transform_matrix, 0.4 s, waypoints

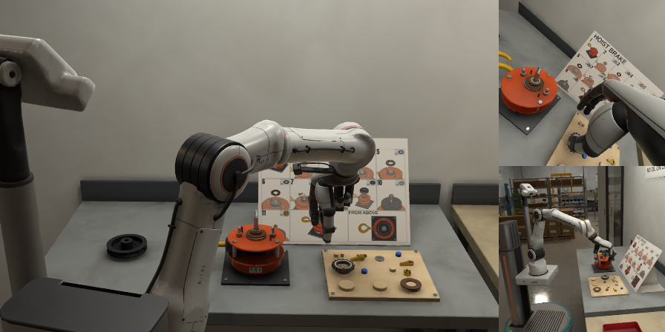R 648 -169 954, 0 0 -100, 93 37 0, 66, tips 22 23 177, 34 110 178, 9 110 178, -14 57 94, -30 56 84. Base. Camera -734 -374 1648, 90 26 -36, 27 -96 0
matrix: -0.365 0.931 0.003 0.648 0.931 0.365 0.002 -0.169 0.001 0.003 -1.000 0.954; gripper: 0.066; thumb: 0.022 0.023 0.177; index: 0.034 0.110 0.178; middle: 0.009 0.110 0.178; ring: -0.014 0.057 0.094; little: -0.030 0.056 0.084
base: 0.000 0.000 0.000

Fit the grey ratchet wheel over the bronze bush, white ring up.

matrix: -0.357 0.934 0.010 0.655 0.934 0.357 0.000 -0.226 -0.004 0.009 -1.000 0.886; middle: 0.009 0.109 0.178
